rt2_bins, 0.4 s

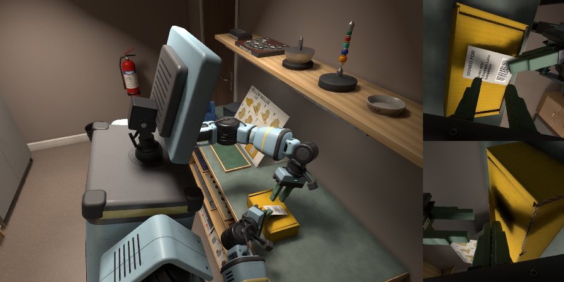R 430 4 89, 83 47 -29, -25 -15 -96, 0. L 478 32 124, -41 0 -91, -91 0 41, 34. Base. Camera 55 -566 848, 23 80 -55, 95 -30 -3

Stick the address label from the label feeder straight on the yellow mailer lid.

0 128 128 118 128 128 128 255 130 120 103 128 146 128 177 128 128 128
